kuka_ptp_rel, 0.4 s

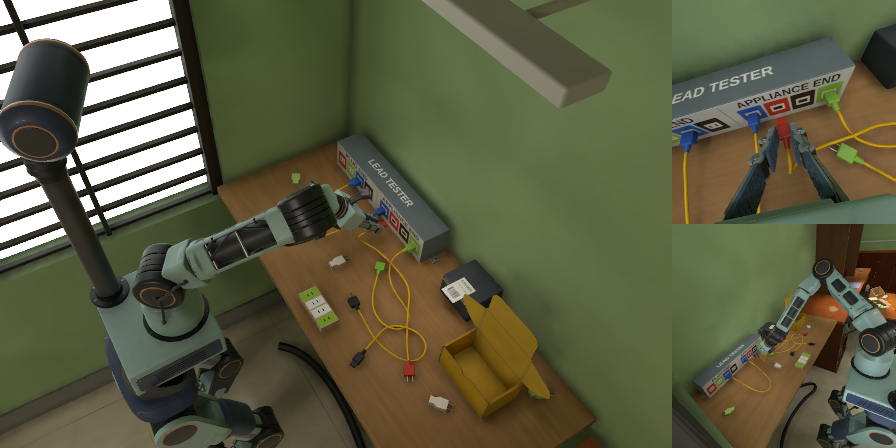R joints 34 55 53 118 51 -44 111, 631 56 74, 66 -3 -75, -5 -100 0, 21. Torso joints 359. Base. Camera -63 -806 1378, 35 54 -76, 85 -53 1

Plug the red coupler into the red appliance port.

PTP_REL {A1 -1.13, A2 1.71, A3 -0.98, A4 -2.25, A5 -0.59, A6 0.53, A7 -0.93}
GRIP(0.0)
